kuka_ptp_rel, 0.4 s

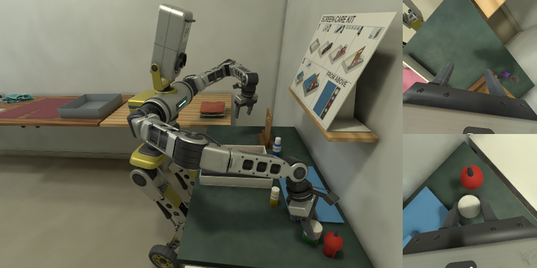R joints 96 34 -115 60 -94 56 -130, 654 -308 51, 40 -13 -90, -31 -95 0, 43. L joints 111 56 -102 117 -74 103 16, 346 254 155, -18 18 -97, 70 71 0, 70. Torso joints 343. Base. Camera 499 -783 619, -32 81 -49, 94 33 -6

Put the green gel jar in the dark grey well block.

R: PTP_REL {A1 2.86, A2 0.27, A3 -0.56, A4 3.07, A5 0.26, A6 1.86, A7 2.01}
R: GRIP(33.4)
L: PTP_REL {A1 -0.09, A2 0.04, A3 -0.06, A4 0.09, A5 -0.12, A6 -0.12, A7 0.03}
SET_torso({t1 1.0})
